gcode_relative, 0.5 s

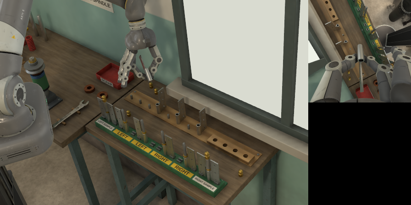R 532 218 235, -5 -33 -94, -100 -4 6, 0, tips 0 -12 176, 30 97 176, 0 10 178, -30 97 176. Camera 301 -1243 1365, 12 75 -65, 95 -28 -14

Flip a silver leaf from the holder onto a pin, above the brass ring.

G91 G1 X1.5 Y-52.2 Z1.4 A-27.6 B-2.0 C17.0 S0.2
